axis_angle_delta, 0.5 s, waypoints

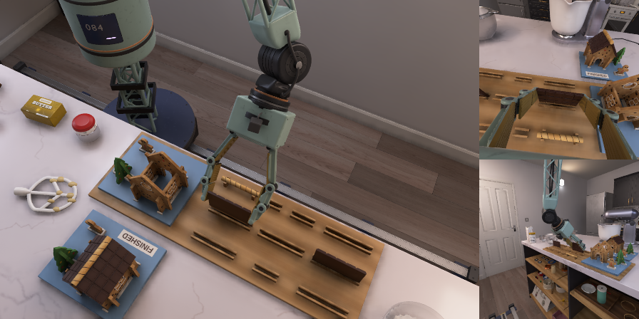R 831 420 79, 60 -36 -71, -51 -86 0, 110. Base. Camera 1246 427 892, -55 2 -84, 4 100 0

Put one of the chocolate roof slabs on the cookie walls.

position: -0.4 -0.9 4.3; rotation: -0.15 0.51 0.85 3.9; gripper: 10.8
base: 0.0 0.0 0.0
